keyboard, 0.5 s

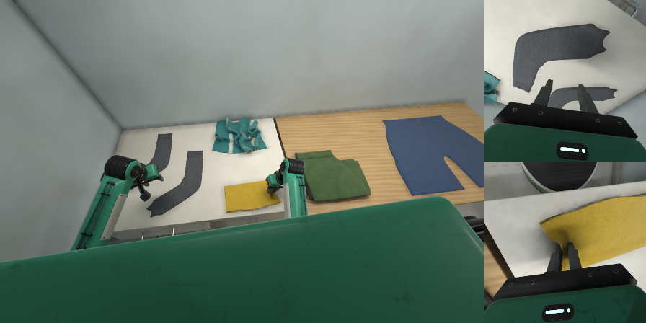R 140 794 331, -25 97 -4, -96 -26 -15, 13. L -367 676 324, -2 97 26, -93 7 -36, 50. Base. Camera 1610, 0 85 53, 100 0 0

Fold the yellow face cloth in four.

R> a4 f2 j1 x7
